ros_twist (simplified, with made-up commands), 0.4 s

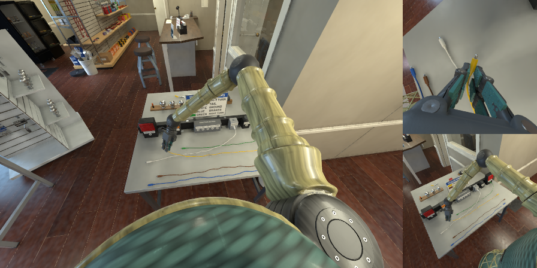R 754 -60 65, -4 40 -92, 48 -80 -37, 11. Base. Camera 122 -35 844, 61 -29 -74, -43 -90 0

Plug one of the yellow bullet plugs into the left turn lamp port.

twist: {linear: {x: 0.097, y: 0.098, z: 0.000}, angular: {x: 0.45, y: 0.21, z: -0.80}}
gripper: {position: 0.000}
cmd_vel: {linear: {x: 0.000, y: 0.000}, angular: {z: 0.000}}
